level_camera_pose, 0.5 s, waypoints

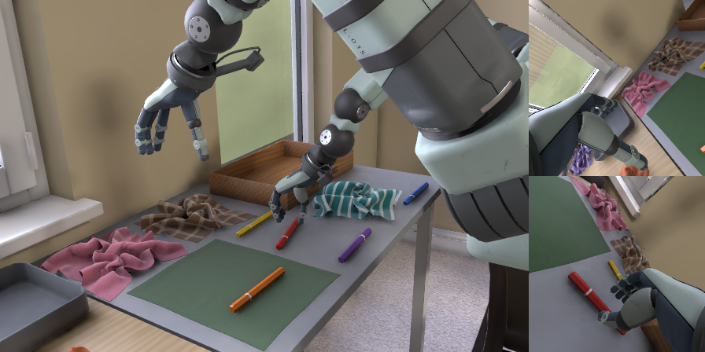R 37 439 984, 0 100 2, -94 -1 34, 33, tips 12 17 105, 18 63 106, 3 62 105, -11 63 102. L -135 198 702, 0 100 0, 82 0 -57, 81, tips 13 10 103, 18 -89 104, 3 -89 105, -11 -90 102. Base. Camera 1223, -1 33 94, 100 4 0
R509610496500600502406499534033t500500500i500500500m500500500r500500500 L466549426500600500582500443081t500500500i500500500m500500500r500500500 B500500500

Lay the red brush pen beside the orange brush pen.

R510617497500600502406499534033m500499500 L466549425500600500582500443081
